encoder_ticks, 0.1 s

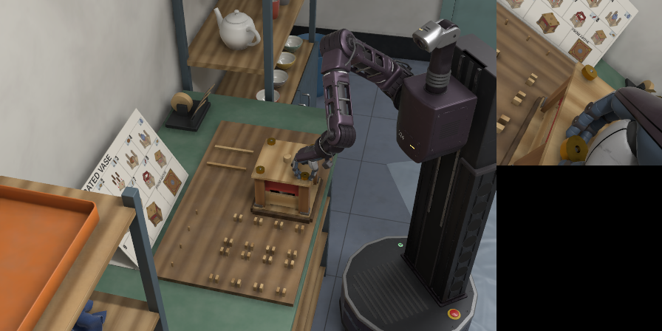R joints 134 -1 -129 103 104 -76 134, 469 2 190, 0 -1 -100, 66 -75 0, 22, tips 13 22 104, 21 55 106, 5 58 105, -8 36 47, -18 35 42. Torso joints 615. Base. Camera 1088 1231 1468, -25 -70 -67, -93 37 -4
3575,2039,583,3216,3229,1179,3572,22,13,22,104,21,55,106,5,58,105,-8,36,47,-18,35,42,615,0,0,2048

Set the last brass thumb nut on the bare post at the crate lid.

3584,2076,587,3278,3150,1237,3507,34,13,16,104,20,64,105,5,63,105,-8,35,49,-18,34,44,614,0,0,2048
